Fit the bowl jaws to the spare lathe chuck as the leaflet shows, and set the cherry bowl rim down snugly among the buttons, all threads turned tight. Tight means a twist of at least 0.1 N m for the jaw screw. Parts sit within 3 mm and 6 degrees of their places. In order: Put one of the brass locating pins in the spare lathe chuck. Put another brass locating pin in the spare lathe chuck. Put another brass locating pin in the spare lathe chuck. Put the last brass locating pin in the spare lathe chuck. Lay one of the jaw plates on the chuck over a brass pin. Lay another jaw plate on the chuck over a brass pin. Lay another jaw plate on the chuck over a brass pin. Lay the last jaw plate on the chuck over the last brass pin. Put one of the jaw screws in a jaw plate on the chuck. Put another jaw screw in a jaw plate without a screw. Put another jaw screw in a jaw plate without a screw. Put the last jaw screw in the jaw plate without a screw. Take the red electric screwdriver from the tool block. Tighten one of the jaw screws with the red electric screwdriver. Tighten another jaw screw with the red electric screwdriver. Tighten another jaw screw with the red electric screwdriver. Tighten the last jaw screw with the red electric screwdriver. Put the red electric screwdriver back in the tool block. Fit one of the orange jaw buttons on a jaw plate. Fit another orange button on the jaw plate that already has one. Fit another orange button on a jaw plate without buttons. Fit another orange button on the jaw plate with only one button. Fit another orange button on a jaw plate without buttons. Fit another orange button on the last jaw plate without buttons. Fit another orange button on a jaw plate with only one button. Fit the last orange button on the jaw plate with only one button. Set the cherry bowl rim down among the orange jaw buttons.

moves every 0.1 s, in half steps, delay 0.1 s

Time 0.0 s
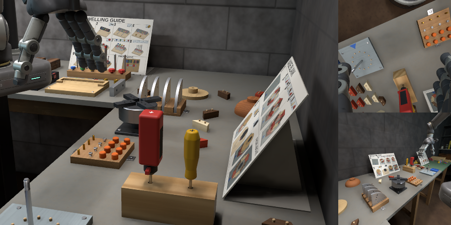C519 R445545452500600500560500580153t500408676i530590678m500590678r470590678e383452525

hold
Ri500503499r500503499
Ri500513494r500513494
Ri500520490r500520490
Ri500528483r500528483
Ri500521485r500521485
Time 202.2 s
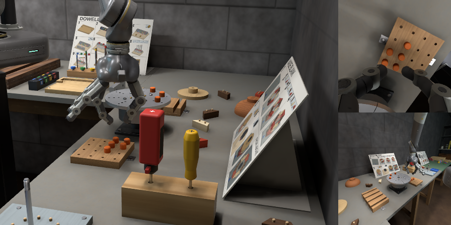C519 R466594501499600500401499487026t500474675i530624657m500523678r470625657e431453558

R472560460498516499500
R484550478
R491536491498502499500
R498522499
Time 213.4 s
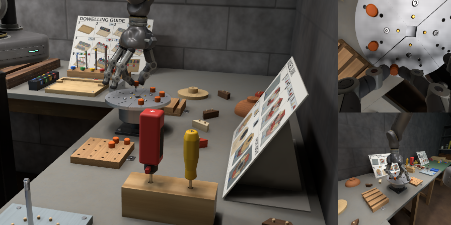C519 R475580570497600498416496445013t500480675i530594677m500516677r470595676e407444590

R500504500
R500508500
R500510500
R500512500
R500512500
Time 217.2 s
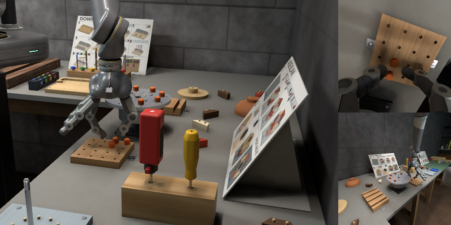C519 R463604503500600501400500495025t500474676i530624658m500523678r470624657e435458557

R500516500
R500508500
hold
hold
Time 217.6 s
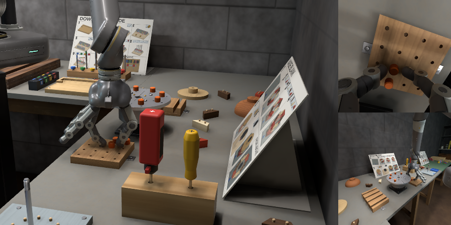C519 R463607503500600500400500494025t500475676i530624658m500523678r470624657e436459556

Rt500504500m500497500
Rt500505500m500496500
Rt500505500m500496500
Rt500505500m500496500
Rt500505500m500496500
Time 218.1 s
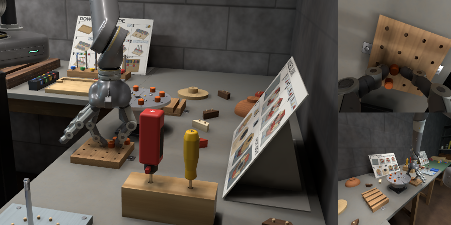C519 R463607503500600500400500494017t500479676i530624658m500519678r470624657e436459556

Rt500500499m500496500
Rt500503499m500497499
Rt500506497i500497502m500491496r500495504
Rt500510496i500493506m500487494r500493506
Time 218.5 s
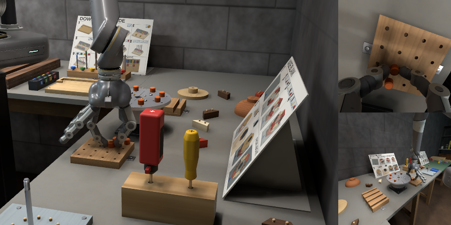C519 R463607503500600500400500494015t500480676i530624658m500518678r470624657e436459556

Ri500490508r500492506
R500498500t500510497i500492506m500487495r500492506
R500484500i500494504r500492506
R499468502t500509497r500492505
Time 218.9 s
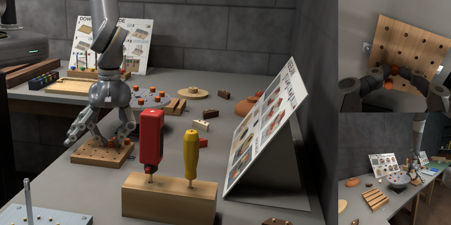C519 R463607503500600500400500494013t500481675i530611668m500517677r470616664e436459556

R500454507r500492505
R502444514i500502498r500492505
R505432531500500503500r500492505
R507426549499500504500r500492505
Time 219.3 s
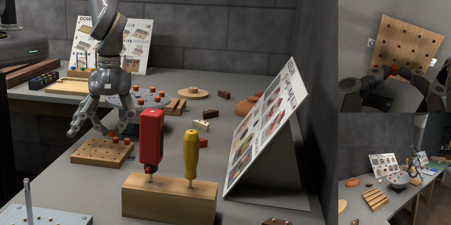C519 R464595505500600500400500494013t500481676i530603673m500517677r470605671e428451562

R507424562499500504500r500493504
R509428570
R511446577499500504500
R512468583
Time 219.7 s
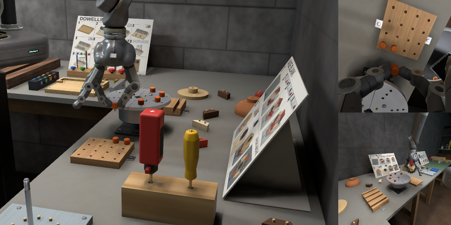C519 R465579520499600500400499495013t500481676i530602674m500517677r470597676e415443574

R511492574
R506510556502500504500
R503518530
R503518512
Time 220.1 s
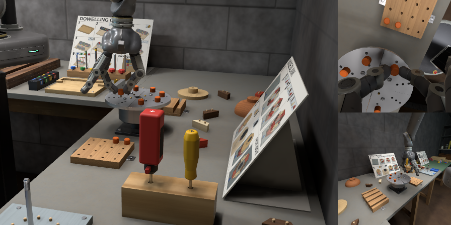C519 R467578534496600500400496495013t500481676i530602674m500517677r470597676e413444581

R500512503
R500504500
hold
hold
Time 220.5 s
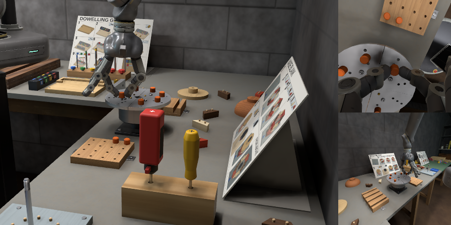C519 R467580535496600500400496495013t500481676i530602674m500517677r470597676e414444581

hold
R500504500
R500510500
R500512500
R500512500
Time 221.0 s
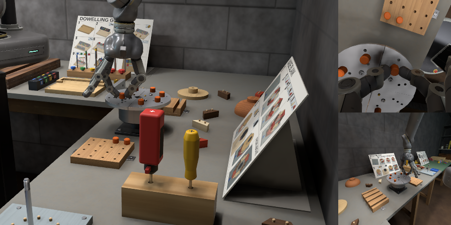C519 R468582535496600500400496495013t500481676i530602674m500517677r470597676e415445581

R498512499
R500510500
R500506500
hold
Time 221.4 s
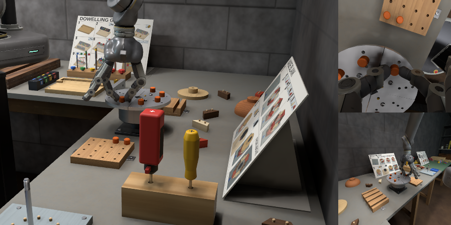C519 R468584535496600500400496495013t500481675i530602674m500517677r470597676e417446581

hold
Rt500504499i500503498m500493498
Rt500501500i500501500m500499500
Rt500498500m500501500
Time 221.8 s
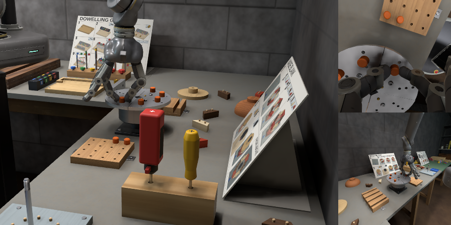C519 R467584535496600500400496495014t500481676i530601675m500518678r470597676e416446581

R500500500t500497500m500502500
Rt500495500m500503499
Rr500502499
Rt500496500i500504498r500505497
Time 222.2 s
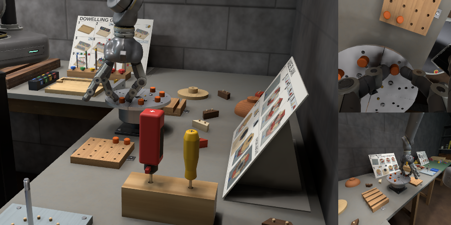C519 R467584535496600500400496495020t500478676i530602674m500521677r470597676e416446581

Rt500497500m500501500
R501492498
R500480497t500498500
R502472487500494500500t500499500i500509494r500510494
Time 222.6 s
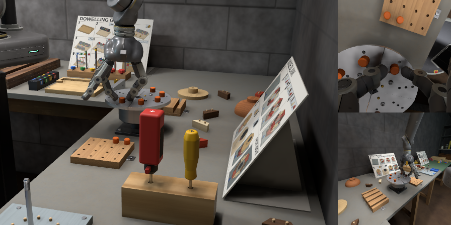C519 R468583535496600500400496495024t500475676i530604673m500522677r470602673e416446581

R507472470498488499500i500515489m500501500r500515490
R513482448501480498500i500512492r500516489
R517496428501472498500m500501501r500513490
R517520424501468498500i500506495r500509493
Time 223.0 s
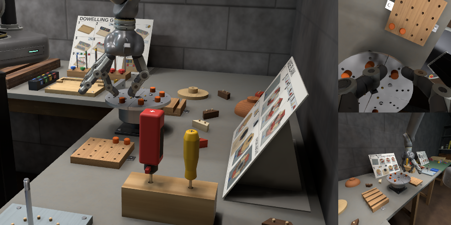C519 R470578526497600500402497482025t500474676i530616665m500522677r470617663e415444576

R514548436500466497500i500508493
R510570451501464496500i500507494r500503498
R508584464501466496500
R507582473501472496500i500502498
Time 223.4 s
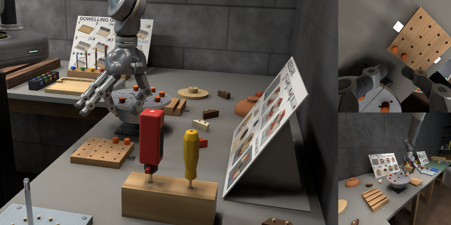C519 R473592512499600500411499454025t500474676i530624658m500523678r470625657e428451562

R504574483500480497500
R500558493500490497500
R498540499
R500522500
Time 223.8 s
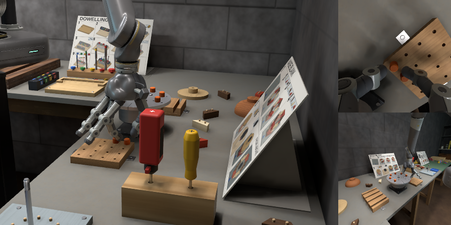C519 R473606509500600500416500445025t500474676i530624657m500523678r470624657e435458556

R500510500r500500499
hold
R499502502500500500500r500501499
hold
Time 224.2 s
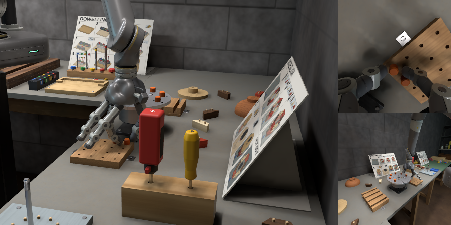C519 R473607509500600500416500445025t500474676i530624657m500523678r470624657e436459555

hold
hold
Rt500504500m500495500
hold
Rm500494500
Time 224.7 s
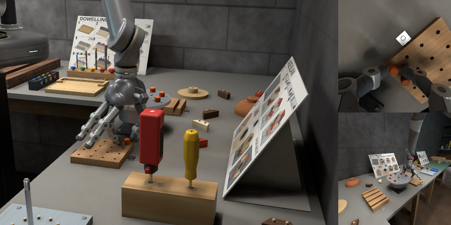C519 R473607510500600500416500445020t500477676i530624657m500520678r470625657e436459555

Rt500504501m500494500
Rt500504501m500494500
Rt500501500m500497499
Rt500504498i500496503m500492496r500496504
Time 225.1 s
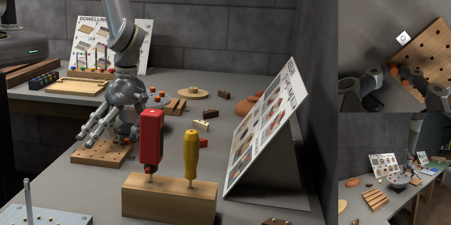C519 R473607510500600500416500445015t500479677i530624657m500517679r470625657e436459555

Rt500508496i500493506m500486493r500493506
R500492500t500509496i500492506m500485494r500493506
R500478500t500510496i500492506r500492506
R499460502i500492506r500492506
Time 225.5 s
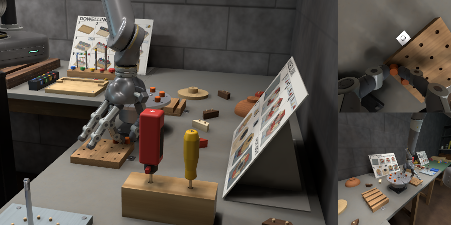C519 R473606510500600500416500445013t500479676i530617663m500515678r470618662e435459556

R498446503i500492505r500492506
R496432512i500492505r500492505
R496418522i500492505r500492505
R493412534499500502500i500492505r500493504
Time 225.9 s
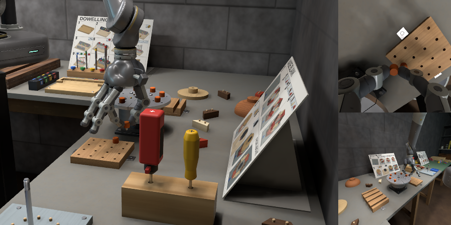C519 R473592512500600500416500446013t500479675i530608669m500515678r470608670e429451559

R489418546499500504500i500492504r500492504
R487440562i500492504
R485466583i500493503r500494503
R479486598498500503500r500494503
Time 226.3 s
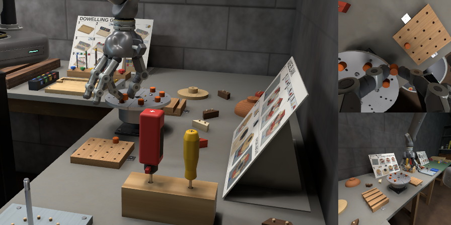C519 R470576526499600500416499446013t500480675i530597675m500515678r470599674e412440569

R477496604
R478500607
R478502607499498504500
R480504594
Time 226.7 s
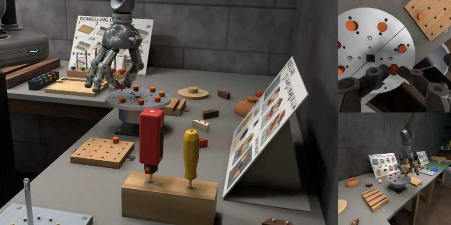C519 R465576547498600498416497446013t500480675i530595676m500515678r470595676e404437577

R485512573
R490518545
R496518519
R500514507
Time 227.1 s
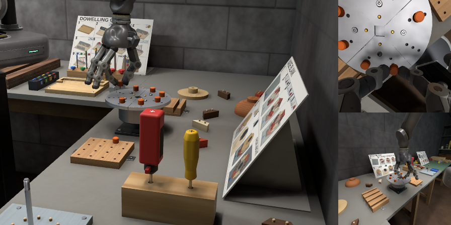C519 R462579561497600498417496445013t500480675i530595676m500515678r470595676e401438584

R499508502
hold
hold
hold
R500504500
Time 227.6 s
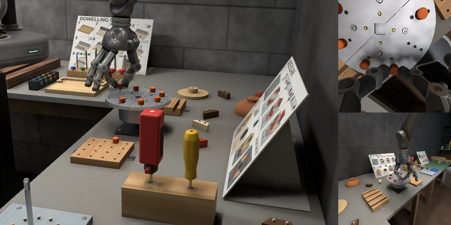C519 R462580562497600498417496445013t500480675i530595676m500515678r470595676e401438584

R500508500
R498512499
R498512499
R500512500
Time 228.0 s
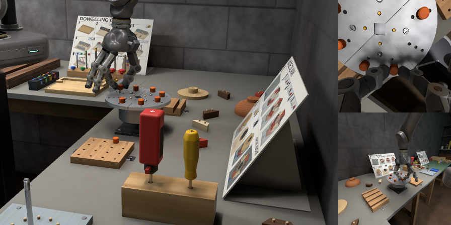C519 R462582561496600498417496445013t500480675i530595676m500515678r470595676e403439585

R500510500
R500506500
hold
hold
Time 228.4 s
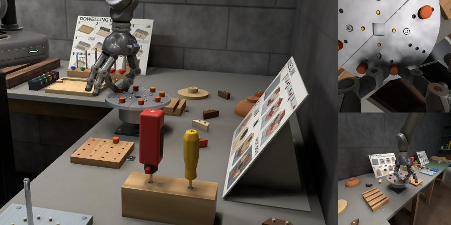C519 R462584562497600498417496445013t500480675i530595676m500516678r470595676e404440585

Rt500505499m500493498
Rt500501500m500499500
Rt500498500m500501500
Rt500497500m500502500
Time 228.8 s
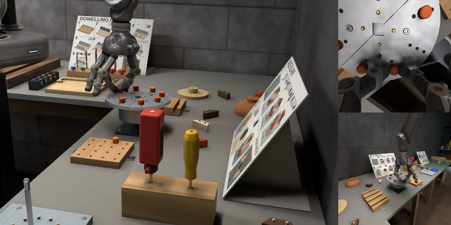C519 R462584562497600498417496445015t500479676i530595676m500518679r470595676e404440585

Rt500495500m500503499
Ri500502499m500504499r500502499
Rt500496500
Rt500497500m500502500
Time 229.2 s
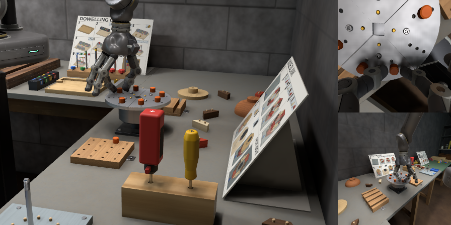C519 R462584562497600498417496445023t500475675i530596675m500521678r470596676e404440585

R501492498t500497500
R500478497
R500470483500502500500t500501500i500511494m500501500r500512494
R502470460i500515492r500518489
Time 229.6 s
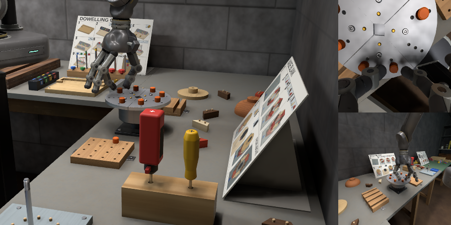C519 R462581561497600498416496445026t500473675i530597675m500522678r470597675e402439584

R504480432501504498500i500521488r500518489
R507490407501506498500i500514491m500501500r500515489
R505498393501506498500i500512491r500511491
R506500389501506498500r500508494
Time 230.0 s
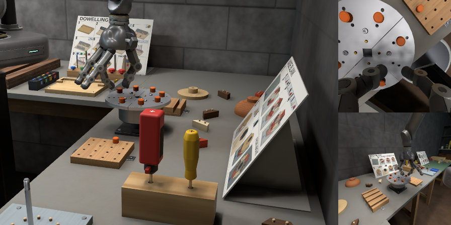C519 R463577541498600499414498448025t500475675i530618663m500523678r470620661e405437575

R505500390501506498500i500508493
R505502393500504497500i500504496
R506516406500504497500r500501499
R504538426500504497500
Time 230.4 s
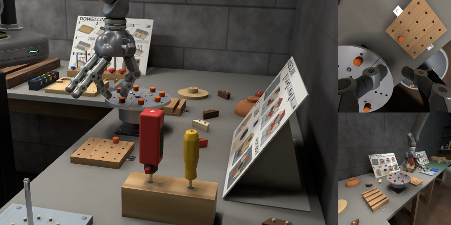C519 R465579518499600500413499452025t500475675i530624657m500523678r470624657e414440565

R504562454
R501584481
R501590496
R500582500
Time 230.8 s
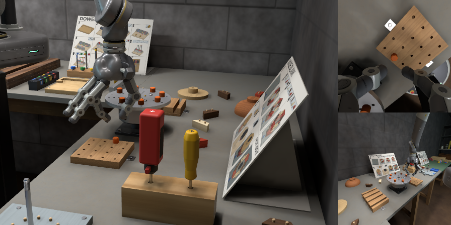C519 R465596511499600500412500452025t500475675i530625657m500523678r470625657e427449558

R499564502
R498542503
R498524503
R499512502500502500500
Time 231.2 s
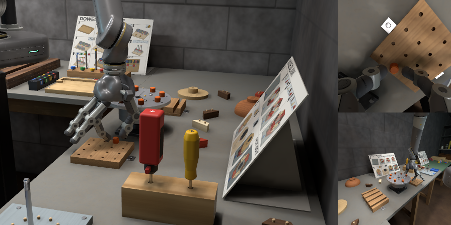C519 R465606511500600500412500452025t500475675i530625657m500523678r470625657e432455555

R500506500
hold
hold
Rt500503501m500496500
Rt500504501m500495500
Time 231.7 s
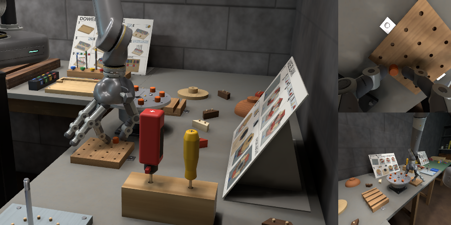C519 R465607511500600500412500453024t500475675i530625657m500522678r470625657e433456555

hold
Rt500505500m500495500
Rt500506500m500495500
Rt500506500m500495500
Rt500503499i500499501m500495498r500499501
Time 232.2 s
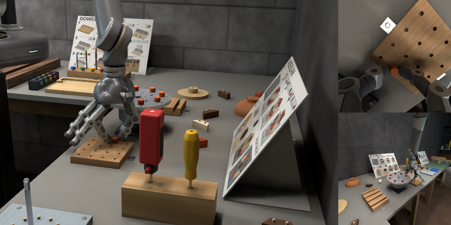C519 R465607511500600500412500453015t500480677i530625657m500518679r470625657e433456555

Rt500506497i500494505m500489495r500493506
R499500502t500509495i500493506m500485493
R499488502i500492506r500492506
R500472500t500511496i500492506m500485494r500492506
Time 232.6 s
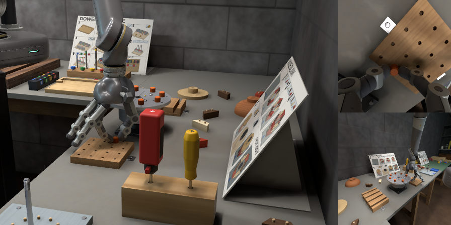C519 R465606511500600500412500453013t500480676i530618662m500516678r470618663e432455556

R499456502t500510497i500492506r500492506
R498444506i500492505r500492505
R497434518i500492505r500492505
R495424531i500492505r500492505
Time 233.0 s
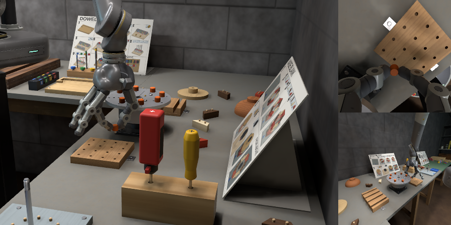C519 R465596513500600500412500453013t500480676i530609668m500516678r470609669e427450558

R494420543498500503500i500492505r500492505
R493424551i500492505r500492505
R491444565499500504500i500492504r500494503
R487466580
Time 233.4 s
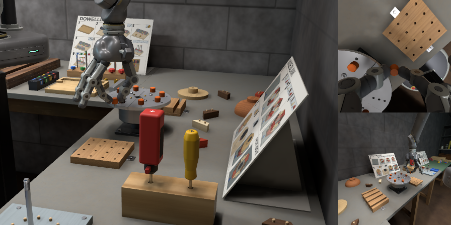C519 R463578525499600499412499453013t500480676i530599675m500516678r470599675e410438569

R488484590499498504500
R486496591i500498501r500497501
R489508573
R493516551499500502500
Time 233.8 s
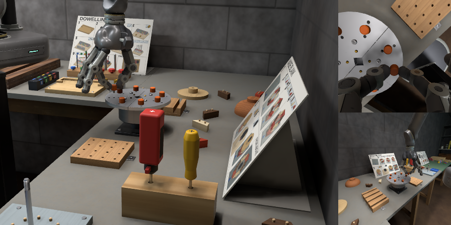C519 R460577544497600498412497453013t500480676i530595676m500516678r470595676e402436577

R496518527
R497516510502500501500
R499512502
hold
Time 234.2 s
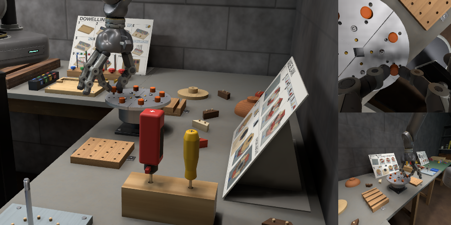C519 R459580547496600498412496453013t500480676i530595676m500516678r470595676e404437579

hold
R500500500
R500500500
hold
R500500500
R500504500
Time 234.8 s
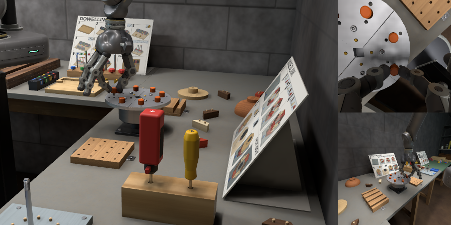C519 R459580547496600498412496453013t500480676i530595676m500516678r470595676e404437579

R498508499
R498510499
R500512500
R500514500
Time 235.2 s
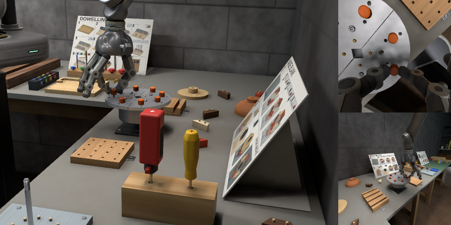C519 R459582547496600498412496453013t500480676i530595676m500516678r470595676e405438579

R500512500
R500506500
hold
hold
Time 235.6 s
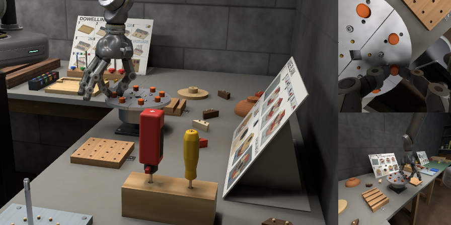C519 R459584547496600498412496453013t500481676i530595676m500516678r470595676e407439579

Rt500505498m500493497
Rt500499500m500499500
Rt500498500m500501500
Rt500497500m500502500
